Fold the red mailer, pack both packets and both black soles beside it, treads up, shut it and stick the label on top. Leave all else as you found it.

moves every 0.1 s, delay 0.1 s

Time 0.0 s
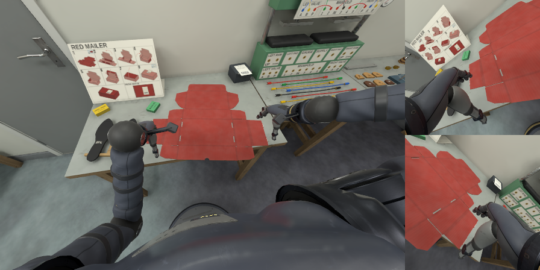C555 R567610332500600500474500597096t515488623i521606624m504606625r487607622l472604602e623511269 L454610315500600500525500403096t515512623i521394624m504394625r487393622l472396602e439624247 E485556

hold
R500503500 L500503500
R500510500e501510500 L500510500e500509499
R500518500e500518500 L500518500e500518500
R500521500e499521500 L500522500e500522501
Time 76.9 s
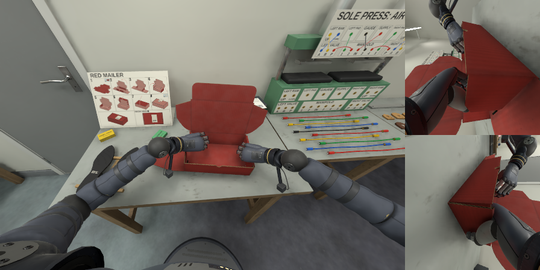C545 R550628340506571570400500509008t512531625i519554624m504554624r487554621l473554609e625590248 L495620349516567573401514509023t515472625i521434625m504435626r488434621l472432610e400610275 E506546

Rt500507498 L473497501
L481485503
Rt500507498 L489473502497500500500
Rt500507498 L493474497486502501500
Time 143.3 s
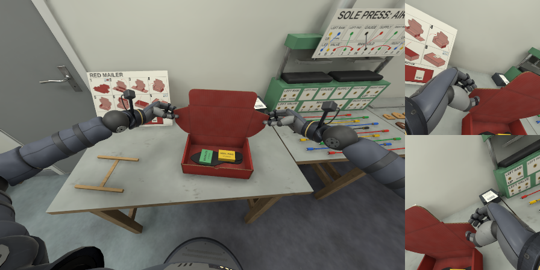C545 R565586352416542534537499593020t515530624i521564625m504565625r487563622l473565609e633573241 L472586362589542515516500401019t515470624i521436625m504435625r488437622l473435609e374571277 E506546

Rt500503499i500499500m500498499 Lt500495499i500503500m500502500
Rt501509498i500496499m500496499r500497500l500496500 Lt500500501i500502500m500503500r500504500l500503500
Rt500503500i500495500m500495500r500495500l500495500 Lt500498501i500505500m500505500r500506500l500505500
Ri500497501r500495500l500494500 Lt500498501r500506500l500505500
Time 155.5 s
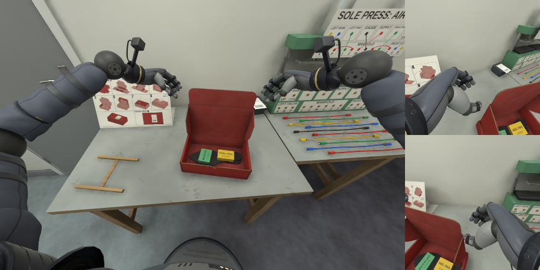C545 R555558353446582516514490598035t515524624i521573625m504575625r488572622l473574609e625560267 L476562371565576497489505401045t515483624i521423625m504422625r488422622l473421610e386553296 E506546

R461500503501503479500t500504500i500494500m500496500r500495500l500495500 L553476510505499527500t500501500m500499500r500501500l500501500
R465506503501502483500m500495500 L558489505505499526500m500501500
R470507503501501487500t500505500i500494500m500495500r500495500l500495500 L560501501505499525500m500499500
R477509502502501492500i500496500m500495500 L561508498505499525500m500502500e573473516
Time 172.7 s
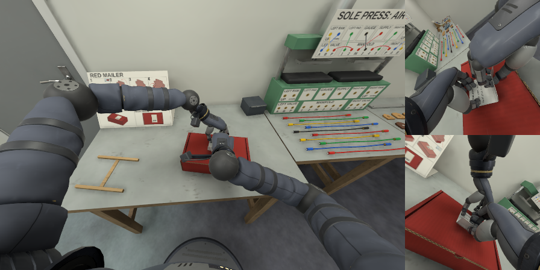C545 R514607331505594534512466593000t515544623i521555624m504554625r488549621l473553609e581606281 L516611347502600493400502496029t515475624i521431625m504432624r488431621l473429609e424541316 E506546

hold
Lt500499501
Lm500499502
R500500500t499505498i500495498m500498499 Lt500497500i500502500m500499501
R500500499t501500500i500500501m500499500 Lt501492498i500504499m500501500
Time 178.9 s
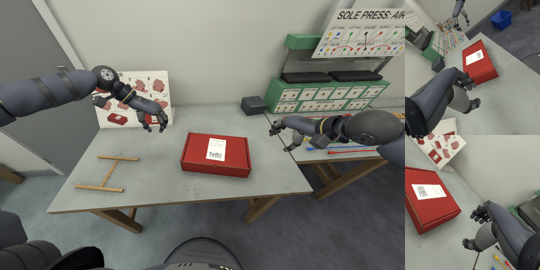C545 R569588325493598516463482591055t515512624i521582625m504582625r487582621l472584609e636560238 L453590343502600493400502496028t515475624i521432625m504432625r488431621l473429609e379537287 E506546

hold
hold
hold
hold
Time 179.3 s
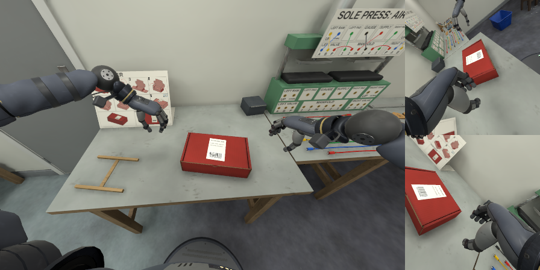C545 R569588325493598516463482591055t515512624i521582625m504582625r487582621l472584609e636561238 L453590343502600493400502496028t515475624i521432625m504432625r488431621l473429609e379537287 E506546

hold
hold
hold
hold
hold
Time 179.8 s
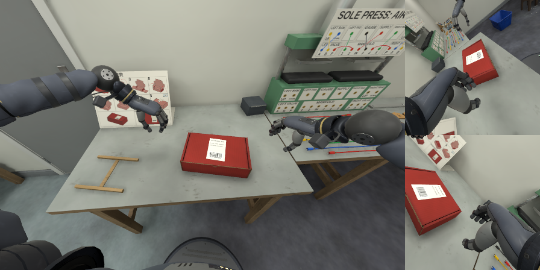C545 R569588325493598516463483591055t515512624i521582625m504582625r487582621l472584609e636561238 L453590343502600493400502496028t515475624i521432625m504432625r488431621l473429609e380537287 E506546

hold
hold
hold
hold
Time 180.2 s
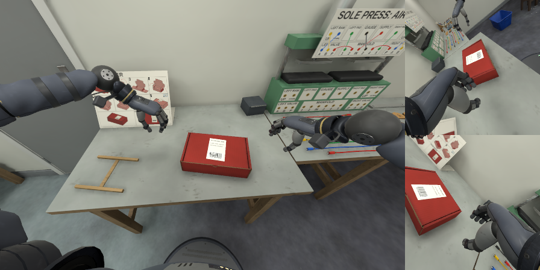C545 R569588325493598516463483591055t515512624i521582625m504582625r487582621l472584609e636561238 L453590343502600493400502496028t515475624i521432625m504432625r488431621l473429609e380537287 E506546

done
